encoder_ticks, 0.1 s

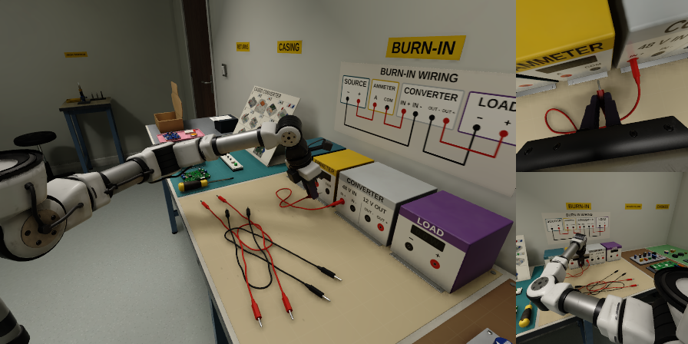R joints -34 84 75 87 110 86 -36, 883 -109 54, 37 -11 -92, -26 -96 1, 11. Torso joints 577. Base. Camera 307 -539 466, 58 69 -43, 76 -65 -2
1667,2999,2902,3041,3303,3023,1642,11,577,0,0,2048

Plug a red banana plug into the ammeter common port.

1682,3001,2903,3012,3303,3016,1655,0,577,0,0,2048
